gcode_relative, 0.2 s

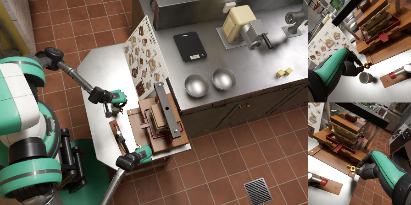R 435 -130 131, -1 30 -95, 100 7 1, 0, tips 15 40 124, 17 55 126, 6 45 63, -10 42 56, -22 42 51. L 396 127 141, 1 2 -100, -99 -13 -1, 0, tips 15 -40 125, 16 -56 126, 6 -45 63, -10 -42 56, -22 -42 51. Base. Camera 287 -432 1424, 20 37 -90, 95 -30 9

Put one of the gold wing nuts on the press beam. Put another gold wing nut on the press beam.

T1 G91 G1 X21.7 Y-5.2 Z38.9 A0.0 B0.2 C-1.2 S0.0
T1 M100 (ring) 0.4 1.1 -0.7
T2 G91 G1 X22.5 Y1.2 Z37.8 A0.0 B0.0 C0.0 S0.1
